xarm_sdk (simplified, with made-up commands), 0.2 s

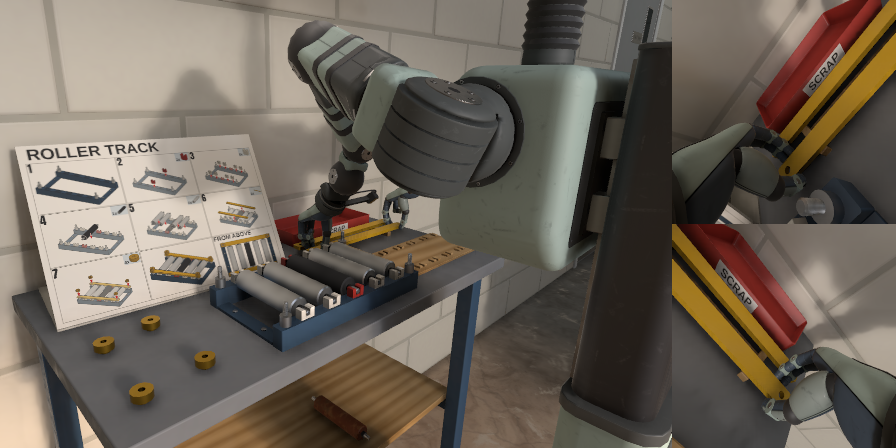R 514 -326 23, 1 1 -100, 100 -1 1, 26, tips 13 20 105, 20 58 106, 5 60 106, -8 34 55. L 516 -43 23, 0 0 -100, -100 0 0, 26, tips 13 -20 104, 20 -59 105, 6 -59 105, -8 -34 55. Base. Camera -191 614 375, 67 -68 -29, -71 -71 2
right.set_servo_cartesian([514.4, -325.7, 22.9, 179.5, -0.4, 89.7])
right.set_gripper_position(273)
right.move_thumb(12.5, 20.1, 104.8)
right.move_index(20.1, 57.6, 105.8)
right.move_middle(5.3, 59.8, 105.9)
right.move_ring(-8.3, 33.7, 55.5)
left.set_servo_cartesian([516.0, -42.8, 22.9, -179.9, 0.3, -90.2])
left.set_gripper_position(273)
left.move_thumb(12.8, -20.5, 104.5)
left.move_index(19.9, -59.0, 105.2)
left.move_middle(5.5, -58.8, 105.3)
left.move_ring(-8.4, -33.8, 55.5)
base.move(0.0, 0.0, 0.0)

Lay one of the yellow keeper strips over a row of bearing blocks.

right.set_servo_cartesian([513.7, -326.2, 19.8, 180.1, -0.5, 89.7])
right.set_gripper_position(64)
right.move_thumb(12.5, 24.4, 104.8)
right.move_index(20.1, 50.6, 105.8)
right.move_middle(5.3, 53.8, 105.9)
right.move_ring(-8.3, 33.7, 55.0)
left.set_servo_cartesian([515.3, -42.6, 19.7, -180.6, 0.3, -90.2])
left.set_gripper_position(60)
left.move_thumb(12.8, -24.5, 104.5)
left.move_index(19.9, -54.0, 105.2)
left.move_middle(5.5, -53.8, 105.4)
left.move_ring(-8.4, -33.8, 56.2)
base.move(0.1, 0.0, 0.0)
